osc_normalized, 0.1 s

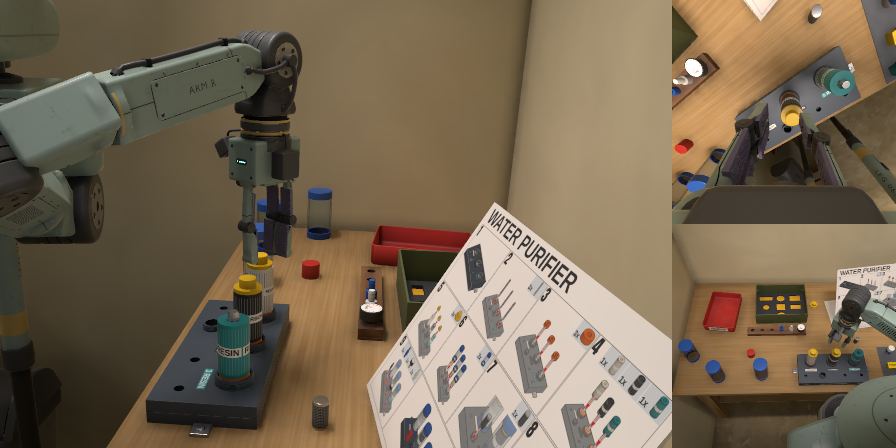R 512 -133 183, -1 -1 -100, -76 -65 1, 40. Base. Camera 437 -935 459, 20 94 -29, 98 -20 4

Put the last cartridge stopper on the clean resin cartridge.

[0.124, -0.011, -0.039, -0.023, 0.015, -0.103, 0.32, 0.000, 0.000, 0.000]
